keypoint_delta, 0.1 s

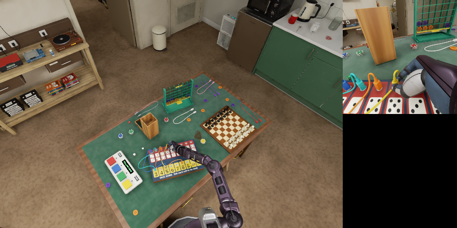R -32 1408 693, -72 69 1, 1 -1 100, 1, tips 14 29 104, 14 47 105, 6 38 53, -9 36 47, -18 35 43. Base. Camera 1472, 0 81 59, 100 0 0

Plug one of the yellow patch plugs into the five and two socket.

R498512497502502504502502495t502524489i505476488m500500500r500499500l500500500 B500500500
